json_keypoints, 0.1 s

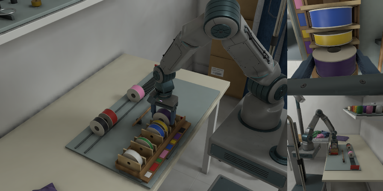R 400 176 95, 0 0 -100, 100 10 0, 79. Base. Camera -146 1001 897, 51 -65 -57, -79 -61 -2
{"arm": {"points": [400.1, 175.7, 215.3, 351.0, 171.3, 95.3, 449.2, 181.1, 95.3]}, "base": [0.0, 0.0, 0.000]}

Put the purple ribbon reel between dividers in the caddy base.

{"arm": {"points": [400.0, 175.7, 193.2, 355.5, 172.0, 73.1, 444.7, 180.7, 73.3]}}
